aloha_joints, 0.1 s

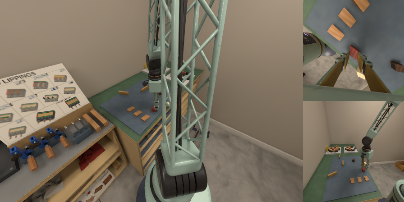R joints 43 16 139 -8 27 -71, 350 -327 60, -6 -3 -100, 58 -82 -1, 35. Torso joints 23. Base. Head -52 41. Camera 32 144 601, 47 -59 -66, -79 -62 0
[0.749, 0.278, 2.420, -0.141, 0.467, -1.238, 0.20, 0.023, 0.000, 0.000, 0.000, -0.905, 0.716]

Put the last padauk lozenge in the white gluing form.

[0.749, 0.264, 2.416, -0.136, 0.484, -1.243, 0.17, 0.023, 0.000, 0.000, 0.000, -0.905, 0.717]
